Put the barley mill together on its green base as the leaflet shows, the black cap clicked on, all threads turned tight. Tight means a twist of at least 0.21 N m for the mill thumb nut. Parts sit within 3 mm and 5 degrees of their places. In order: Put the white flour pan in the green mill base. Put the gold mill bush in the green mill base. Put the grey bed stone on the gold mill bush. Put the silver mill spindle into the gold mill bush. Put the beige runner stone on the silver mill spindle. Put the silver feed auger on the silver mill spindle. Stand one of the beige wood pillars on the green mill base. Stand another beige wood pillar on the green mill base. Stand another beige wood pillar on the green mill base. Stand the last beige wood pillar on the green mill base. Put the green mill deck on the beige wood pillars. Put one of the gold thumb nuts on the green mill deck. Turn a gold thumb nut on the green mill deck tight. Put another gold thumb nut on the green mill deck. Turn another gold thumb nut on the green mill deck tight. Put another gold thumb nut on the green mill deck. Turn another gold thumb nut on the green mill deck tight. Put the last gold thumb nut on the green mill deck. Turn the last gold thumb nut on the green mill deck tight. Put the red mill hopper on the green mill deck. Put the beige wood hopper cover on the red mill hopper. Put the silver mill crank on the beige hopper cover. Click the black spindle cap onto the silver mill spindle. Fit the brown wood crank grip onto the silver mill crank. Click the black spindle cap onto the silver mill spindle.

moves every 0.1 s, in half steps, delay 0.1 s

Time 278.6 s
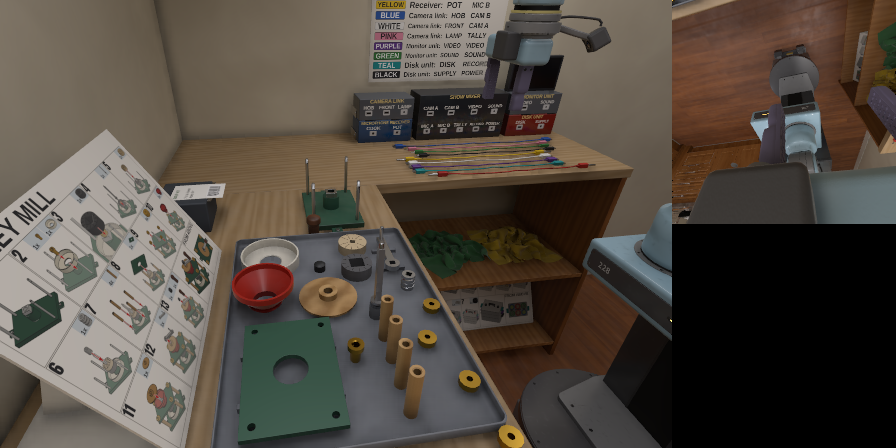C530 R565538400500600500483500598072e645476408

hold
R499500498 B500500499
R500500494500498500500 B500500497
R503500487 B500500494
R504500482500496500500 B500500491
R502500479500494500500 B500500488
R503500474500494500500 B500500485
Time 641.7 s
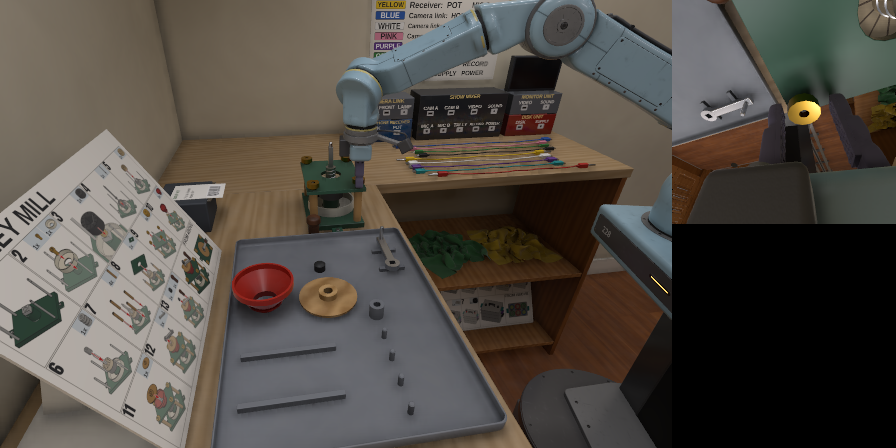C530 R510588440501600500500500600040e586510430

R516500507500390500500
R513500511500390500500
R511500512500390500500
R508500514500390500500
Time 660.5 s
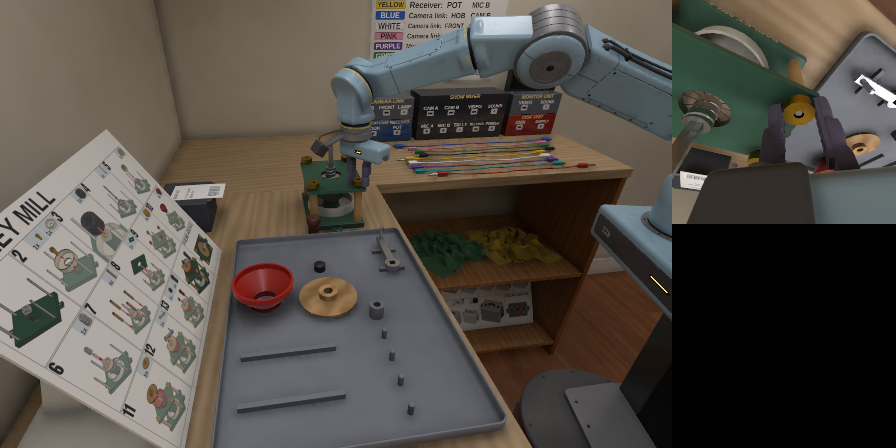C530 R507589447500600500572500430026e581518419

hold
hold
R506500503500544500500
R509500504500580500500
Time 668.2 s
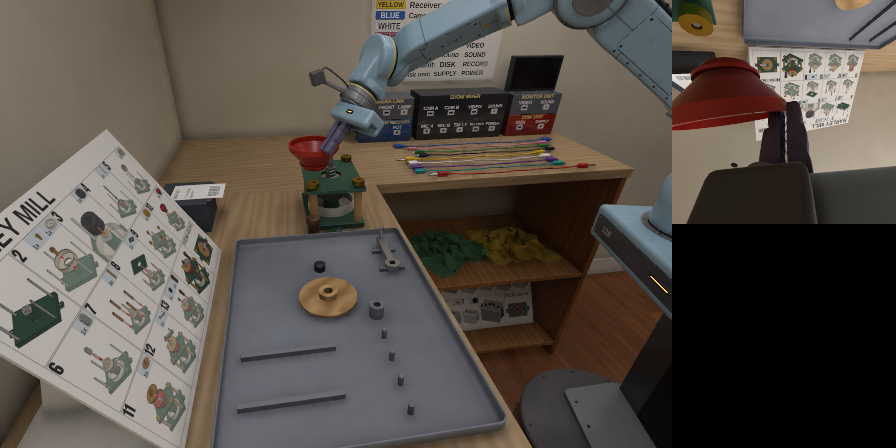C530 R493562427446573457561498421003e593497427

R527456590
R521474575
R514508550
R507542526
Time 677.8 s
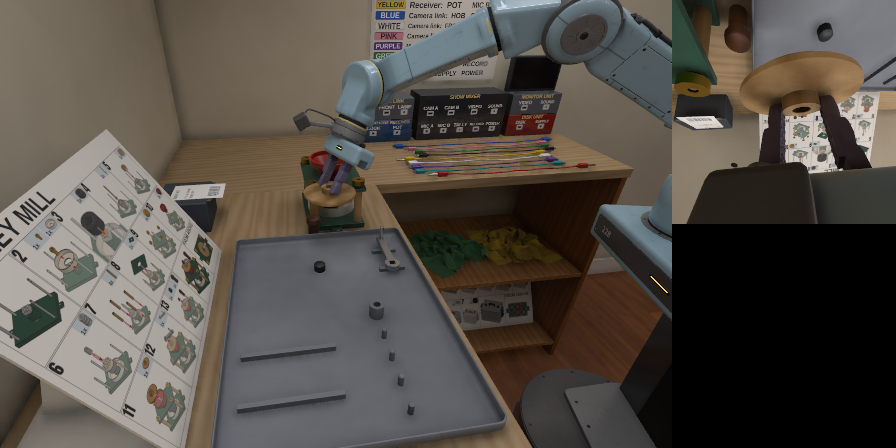C530 R492579423459587473554499416031e586508414

R501440600500512500500
R501442600502512499500
R500444598500512500500
R500450591500512500500
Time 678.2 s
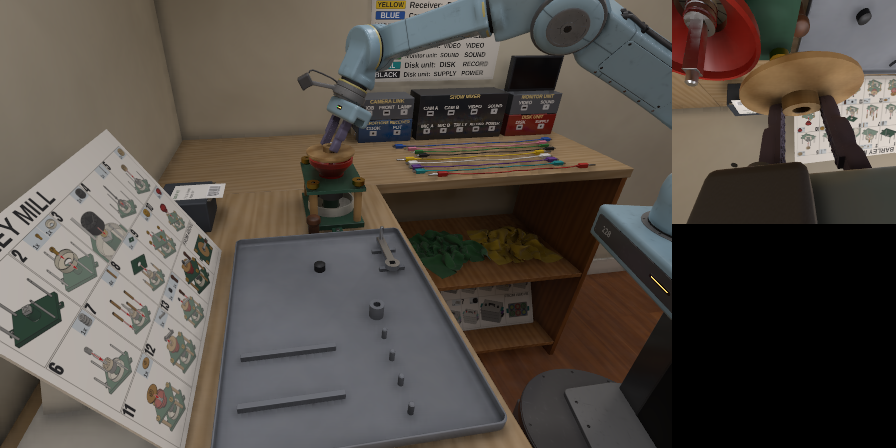C530 R492566445457588478546500411031e587506424

R501458584500512500500
R500486566500508500500
R500516546500504500500
R499530523500502500500
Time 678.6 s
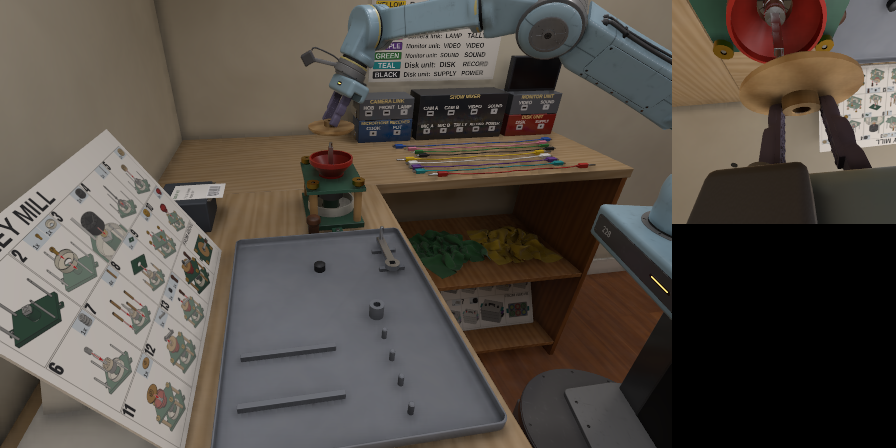C530 R492559460456588480540499408031e587509435

R499526507
R500516500
R500506500
hold
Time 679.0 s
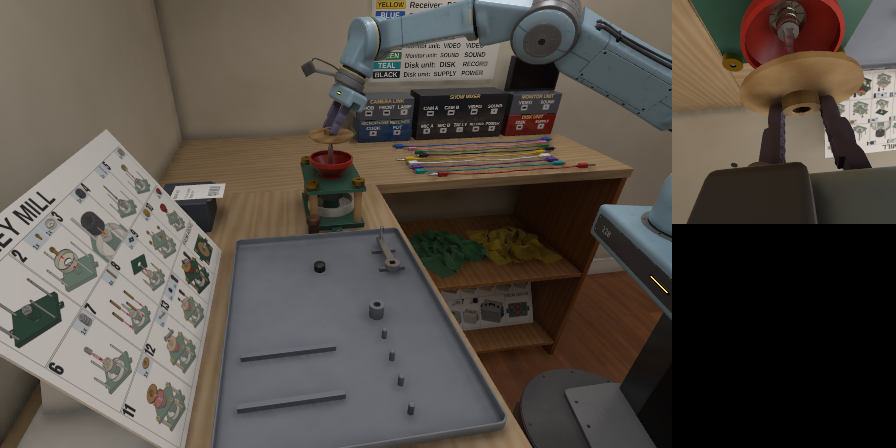C530 R492565464456588481539499408031e586511436

hold
R500506500
R500510500501500502500
R500514500
R499516498
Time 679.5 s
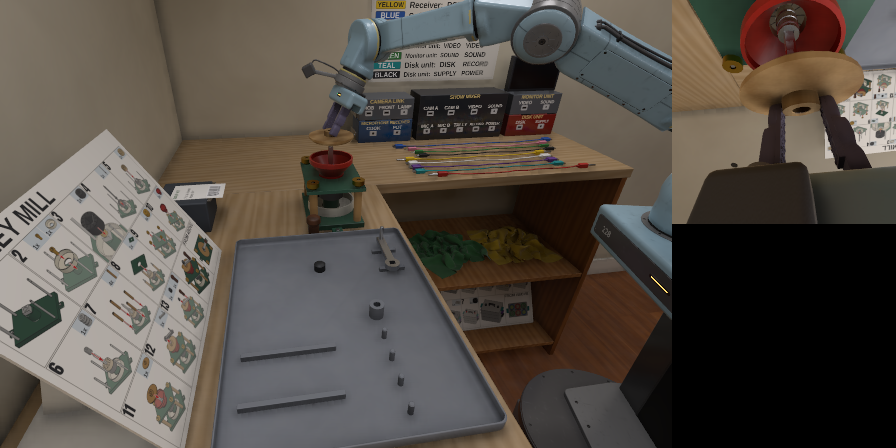C530 R492566464455588481539500408031e586511436

R499520498
R500522500
R500524500
R500526500
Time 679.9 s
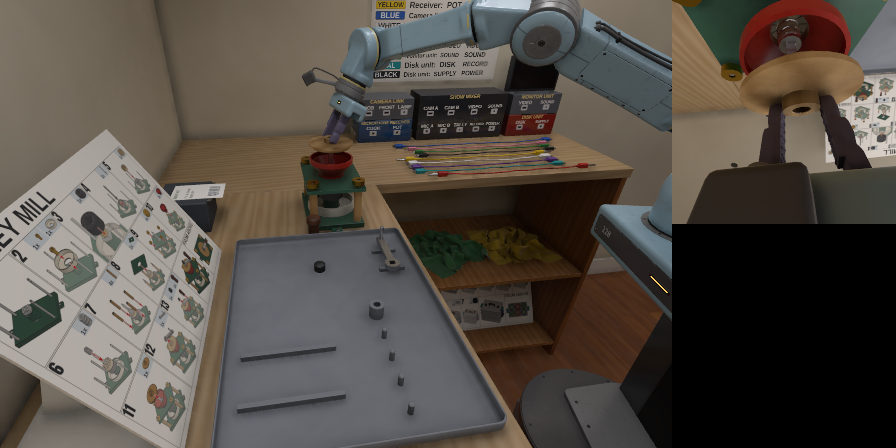C530 R492569463455587481539500408031e586512436

R500524500
R500520500
R501514502
R500510500
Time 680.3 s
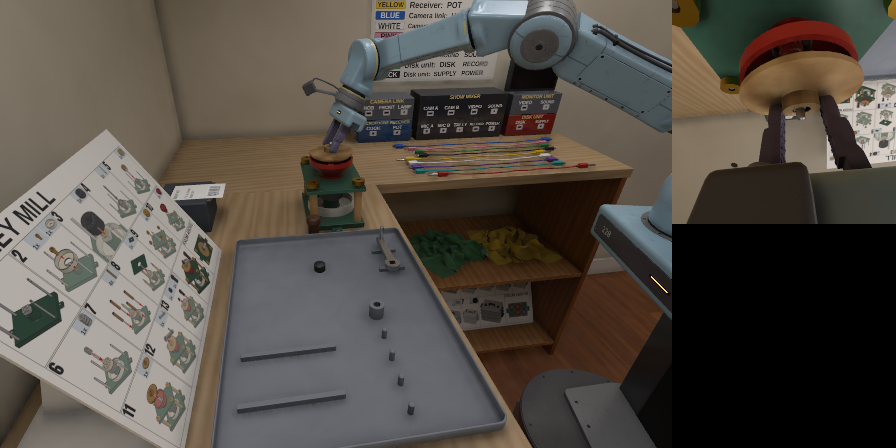C530 R491575463455587481539500408031e585514436

R502508499e496504493
R500510500
R500506500
hold
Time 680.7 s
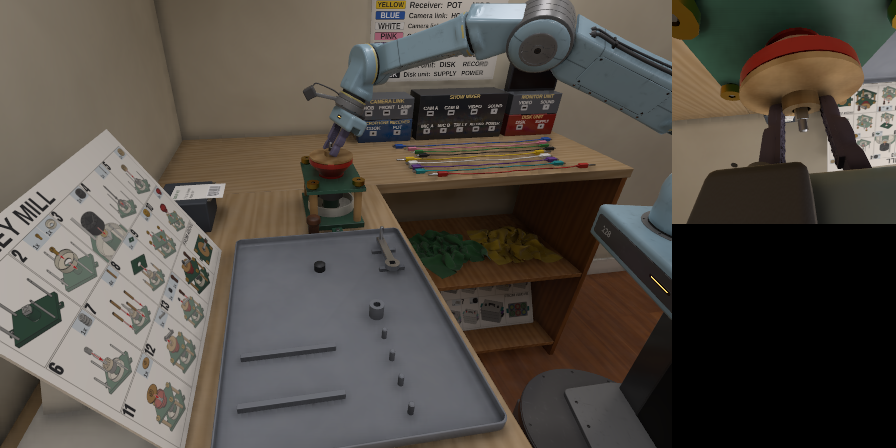C530 R492577463455587481539500408031e584515435

hold
hold
R500500500500500500510
hold
hold
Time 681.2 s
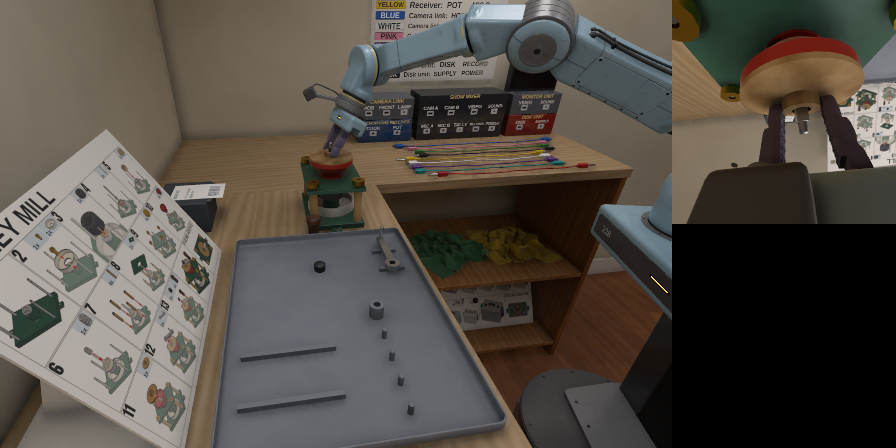C530 R492577464455587481539500408032e584515435

hold
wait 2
R498496501
R499490503
R499480503
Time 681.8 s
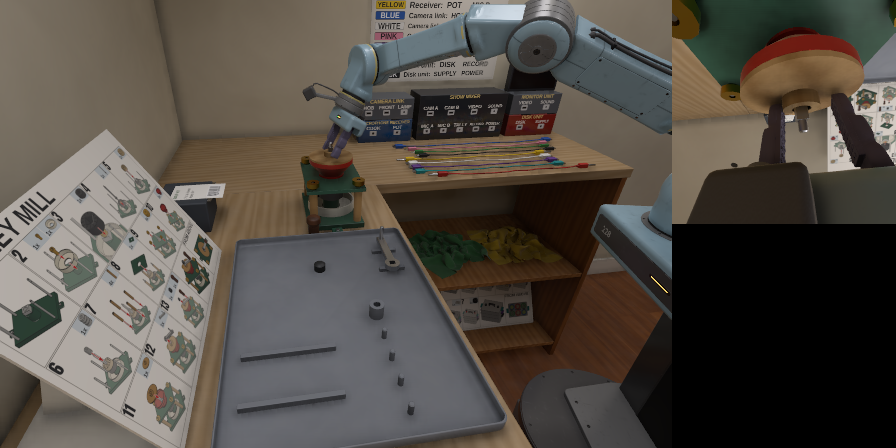C530 R491577464455587481539500408041e584515435

R500470500
R501450497
R503434494500498500489
R509448484500482500500
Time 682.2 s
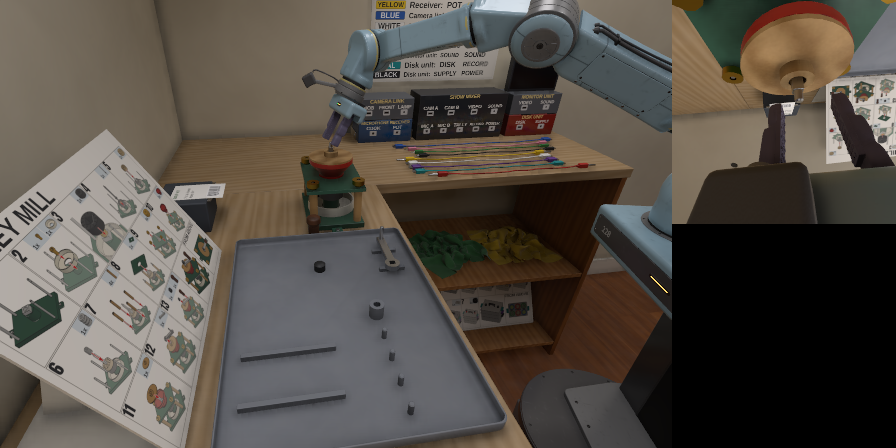C530 R492570464455587481539500408041e585513435

R514476472500462500500
R515500469498444501500
R518510467498432501500
R522520465498426501500
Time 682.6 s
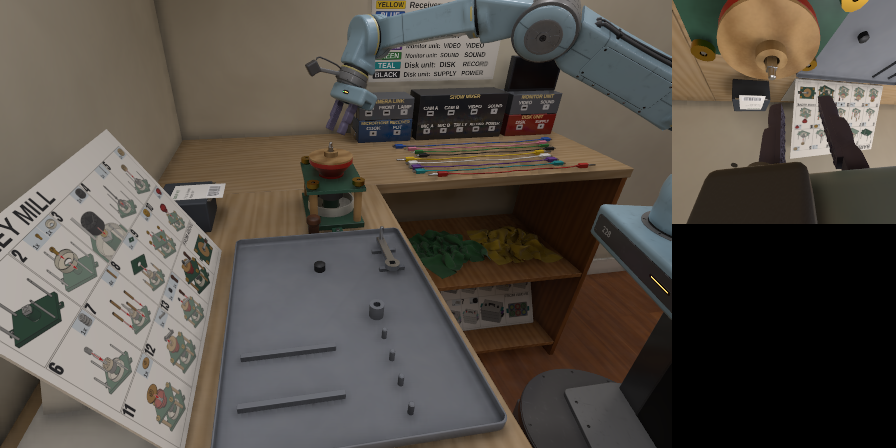C530 R494563458461587470561500421030e587511438

R527524458498422501500
R533524457496424500500
R539524455496424500500
R545526452497422499500
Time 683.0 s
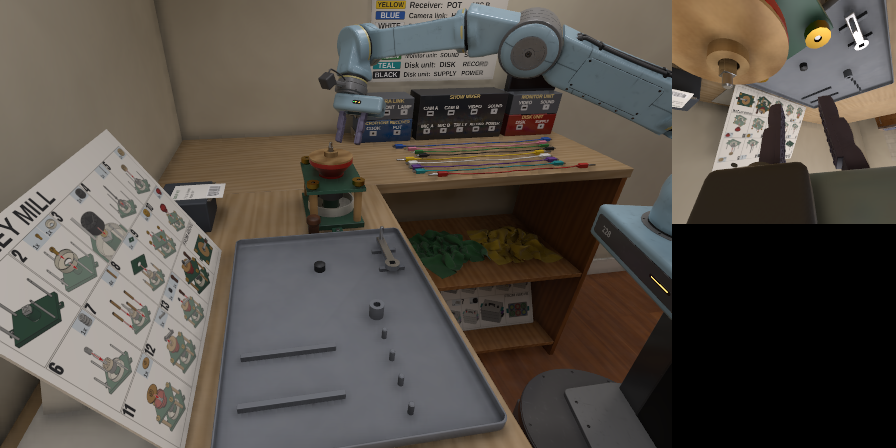C530 R501568449485586451596500472030e584519444

R547526453497424499500
R550526454497422499500
R549526457497422499500
R550526459499424498500
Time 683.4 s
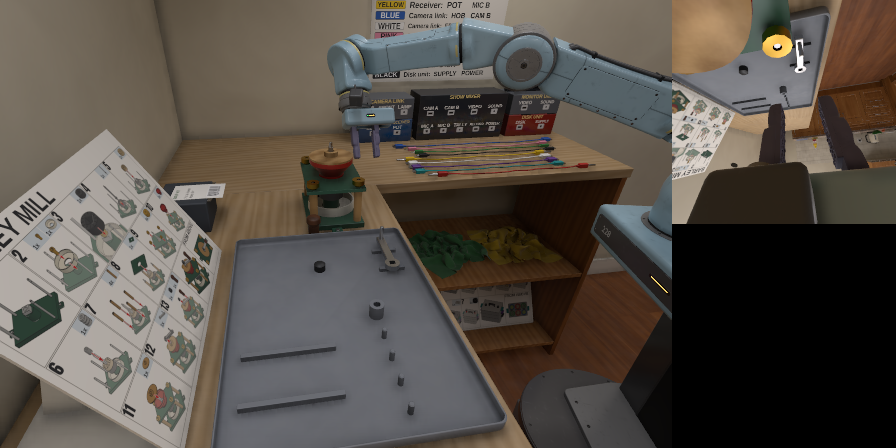C530 R511573439514585449596501528030e582524442

R552526462498426497500
R557522462498424497500
R560524464499424498500
R555524467499422498500
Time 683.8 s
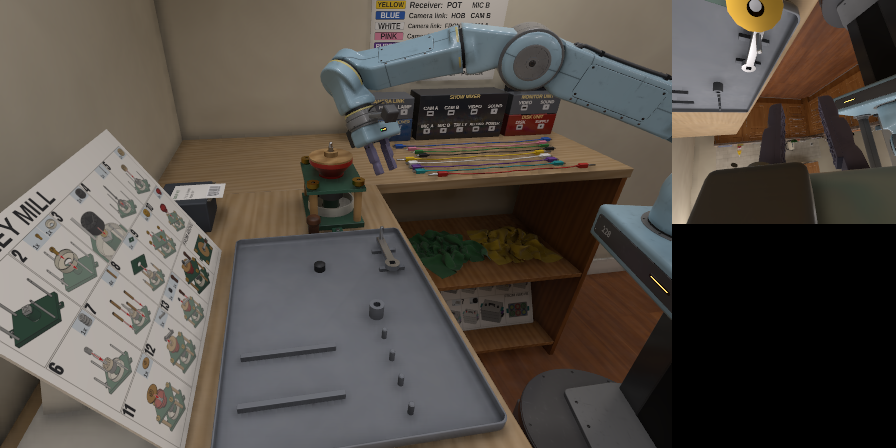C530 R523578431540584464566501575030e581523435

R545524470501424497500
R529526475501424497500
R516522475501424497500
R499524478501422497500
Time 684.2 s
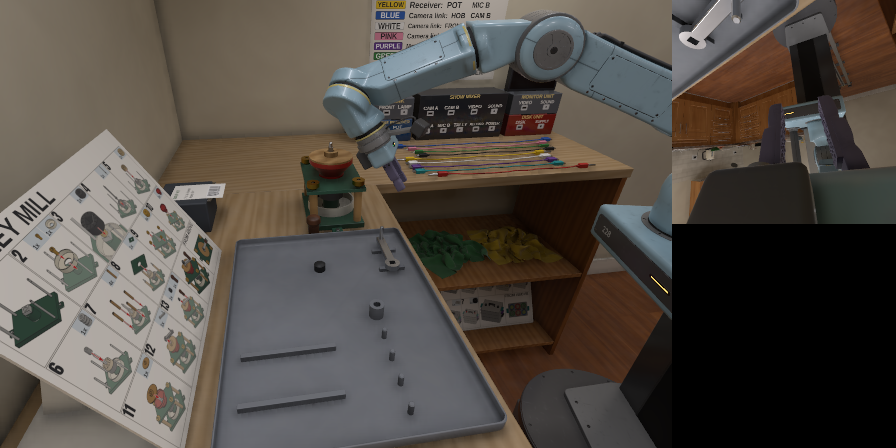C530 R531583425554584491515501599030e581518425

R484524475501424497500
R469524474501426497500
R461524471503426496500
R471524468503424498500
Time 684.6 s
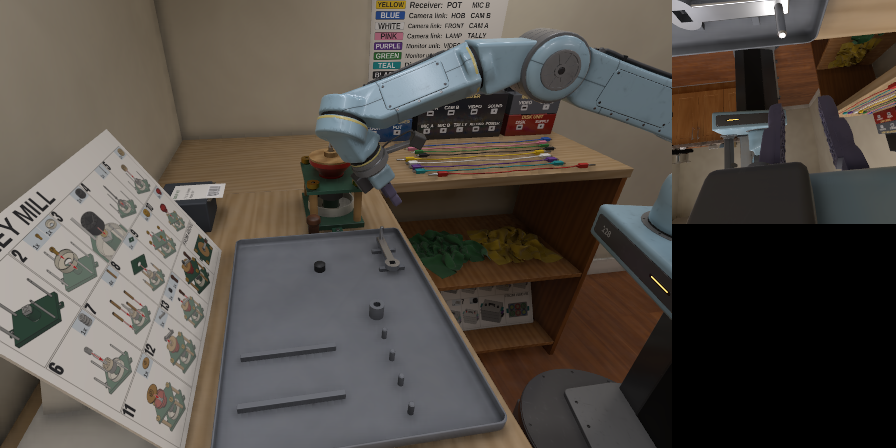C530 R527588420552582522459501591030e579524414

R489524467502426499500
R505522468500426500500
R508524466502424499500
R512522464503426501500
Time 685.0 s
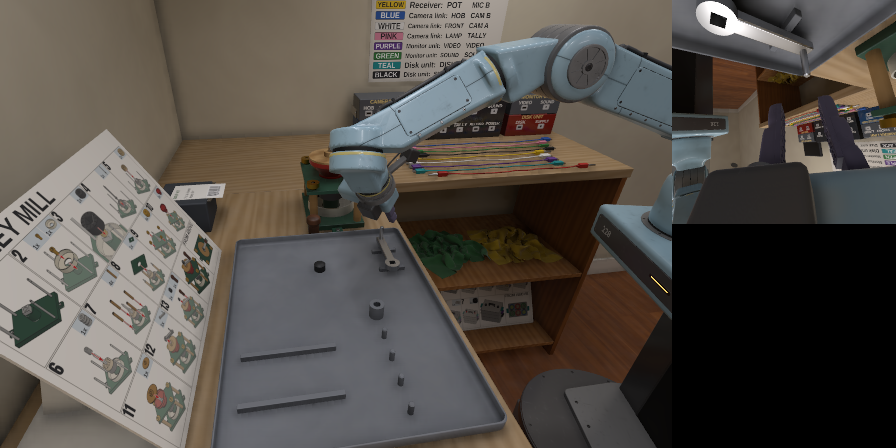C530 R525593414536581546420501561030e581522404

R512522464503426501500
R513520465501430502500
R509520467500436500500
R507514476500450500500
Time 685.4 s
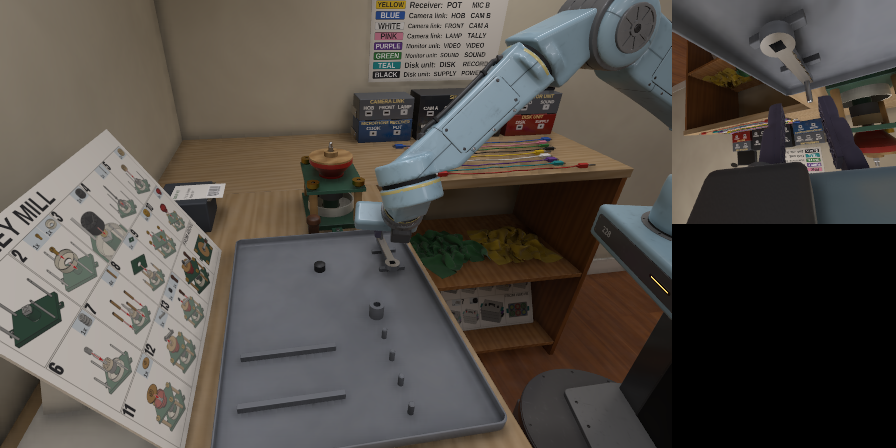C530 R527599405503580559400501504030e587510398

R505510484500468500500
R502504492501486502500
hold
R500500500500500500500
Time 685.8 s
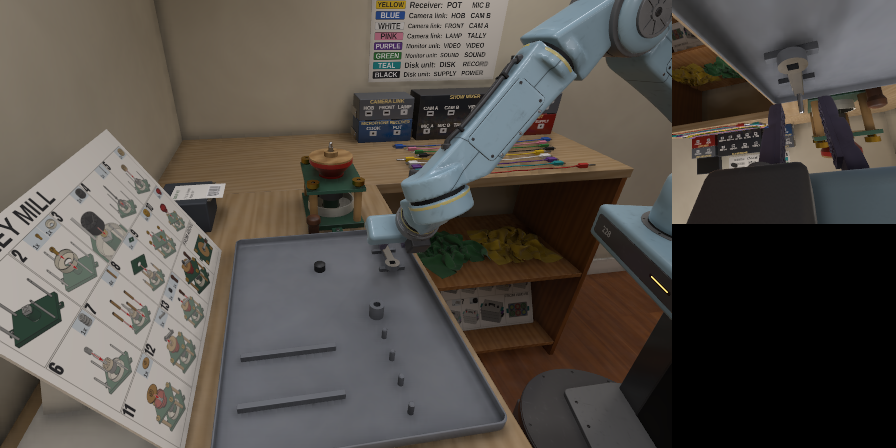C530 R528601402490580559401500483030e590506396

hold
R498500501
R498508505
R498516513
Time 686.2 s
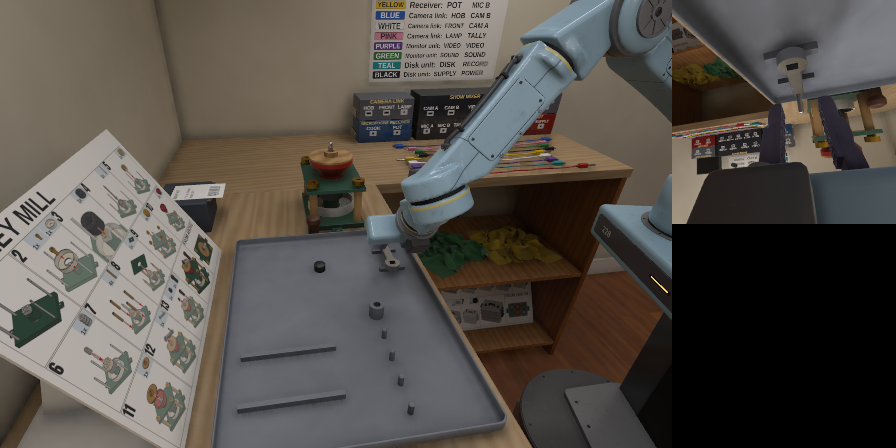C530 R528601402490580559401501483030e590506396

R495526521
R493532524
R492532523
R493528520
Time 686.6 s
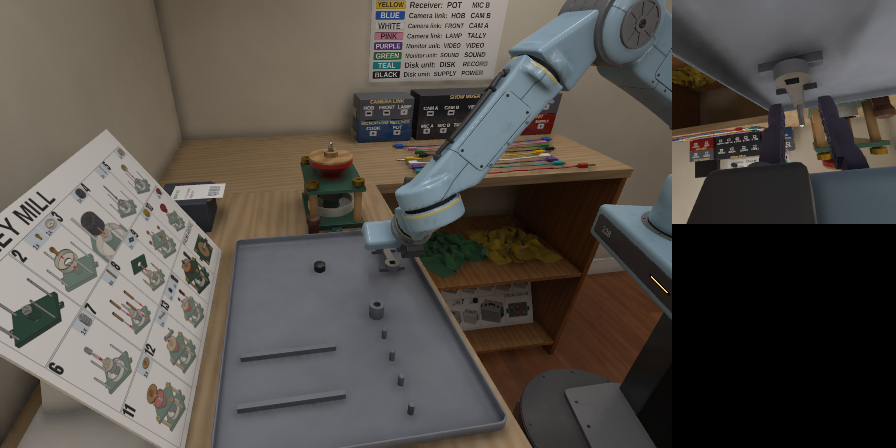C530 R527606407491580559401501483030e587509397

R493522516
R494514510
R497508504
hold
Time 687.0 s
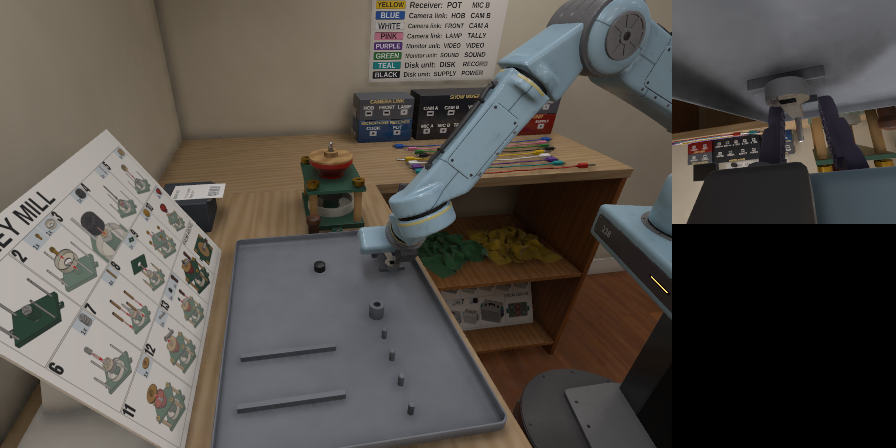C530 R526611410491580559401501483030e585513399

hold
R500498500500500500483
hold
hold
hold
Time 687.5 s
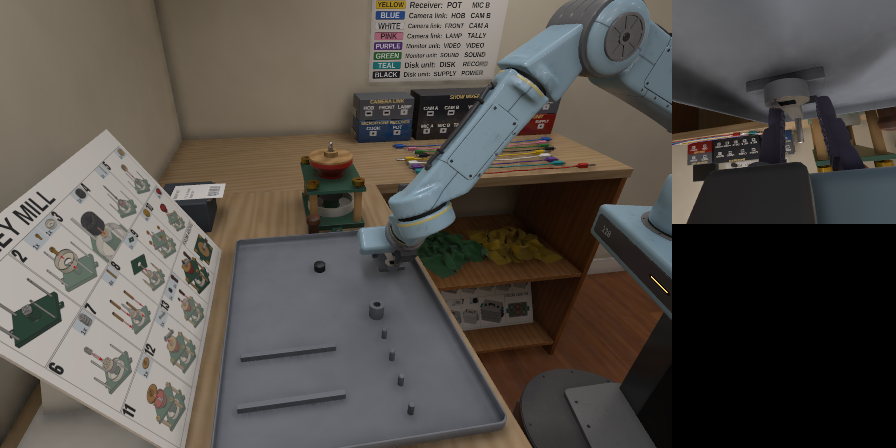C530 R526611410491580559401501483024e585513399

R500500500500500500495
hold
hold
R500488500
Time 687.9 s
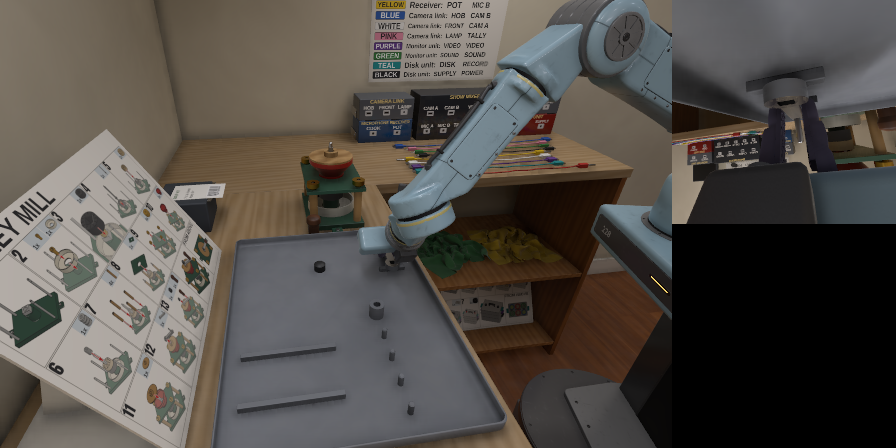C530 R526611410491580559401501483016e585513399

R500472500e508482510
R500450500
R499434503
R496424509
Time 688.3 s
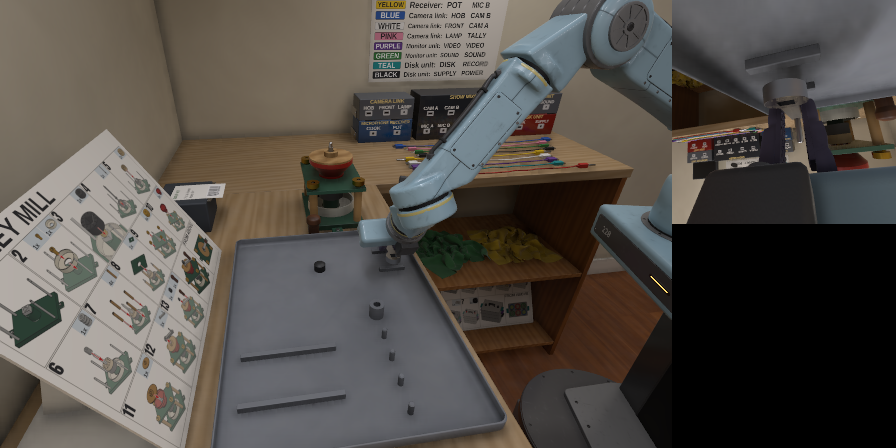C530 R526605410490580559401501483015e587509400

R490426519
R483428532
R479436541
R469438560
